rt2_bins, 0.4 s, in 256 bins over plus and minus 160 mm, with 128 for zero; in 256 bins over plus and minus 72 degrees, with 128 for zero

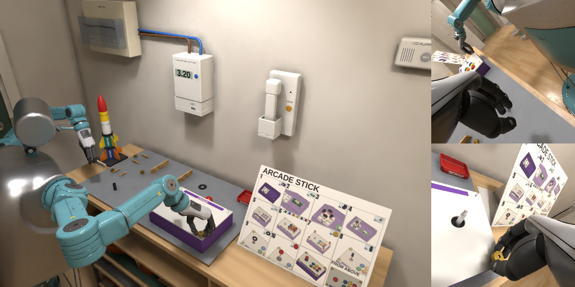R 361 -575 96, -1 0 -100, 62 -79 0, 13, tips 15 33 124, 24 62 125, 6 61 125. L 387 76 143, 0 0 -100, 18 98 0, 15, tips 15 -32 124, 24 -62 125, 6 -61 125. Base. Camera -238 -1089 842, 71 53 -46, 59 -80 -1

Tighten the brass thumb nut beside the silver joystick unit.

0 128 128 128 128 128 65 254 128 122 130 128 131 129 128 131 129 128 128 128 128 128 128 216 128 128 128 128 128 128 128 128 128 128 128 128
